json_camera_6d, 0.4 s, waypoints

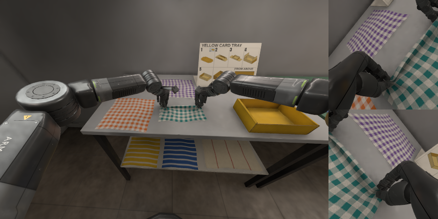R 199 -25 638, 1 75 66, -29 -63 72, 0, tips 15 39 125, 22 53 126, 7 53 127, -13 47 121, -28 49 109. L 2 -29 646, 1 75 66, -39 61 -69, 0, tips 16 -39 124, 21 -51 126, 4 -50 125, -12 -47 122, -28 -49 109. Base. Head 3 32. Camera 1270, -1 -75 -66
{"right": {"position": [0.199, -0.025, 0.638], "rotation": [-0.956, 0.204, -0.209, -0.291, -0.632, 0.718], "gripper": 0.000, "thumb": [0.015, 0.039, 0.125], "index": [0.022, 0.053, 0.126], "middle": [0.007, 0.053, 0.127], "ring": [-0.013, 0.047, 0.121], "little": [-0.028, 0.049, 0.109]}, "left": {"position": [0.002, -0.029, 0.646], "rotation": [0.920, 0.251, -0.300, -0.391, 0.612, -0.688], "gripper": 0.000, "thumb": [0.016, -0.039, 0.124], "index": [0.021, -0.051, 0.126], "middle": [0.004, -0.050, 0.125], "ring": [-0.012, -0.047, 0.122], "little": [-0.028, -0.049, 0.109]}, "base": [0.000, 0.000, 0.000], "head": [0.053, 0.559]}

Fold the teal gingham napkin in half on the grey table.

{"right": {"position": [0.199, -0.024, 0.639], "rotation": [-0.954, 0.204, -0.218, -0.299, -0.632, 0.715], "gripper": 0.000, "thumb": [0.021, 0.079, 0.104], "index": [0.019, 0.030, 0.115], "middle": [0.005, 0.038, 0.119], "ring": [-0.013, 0.047, 0.122], "little": [-0.028, 0.050, 0.109]}, "left": {"position": [0.002, -0.028, 0.647], "rotation": [0.924, 0.246, -0.291, -0.381, 0.615, -0.690], "gripper": 0.000, "thumb": [0.020, -0.075, 0.105], "index": [0.018, -0.029, 0.116], "middle": [0.005, -0.041, 0.120], "ring": [-0.012, -0.048, 0.122], "little": [-0.028, -0.050, 0.109]}, "base": [0.000, 0.000, 0.000], "head": [0.061, 0.560]}
